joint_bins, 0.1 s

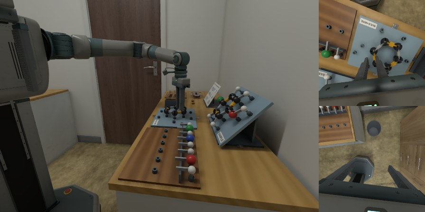R joints 122 41 -104 127 -67 83 -99, 452 -172 288, 0 0 -100, 0 -100 0, 128. L joints 90 66 -101 91 90 -79 -113, 592 513 77, 0 0 -100, -68 73 0, 26. Torso joints 657. Base. Camera 834 -285 337, -40 87 -29, 91 42 -2

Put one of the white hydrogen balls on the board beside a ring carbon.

128 128 128 128 128 128 128 255 129 119 126 124 130 128 120 52 128 128 128 128
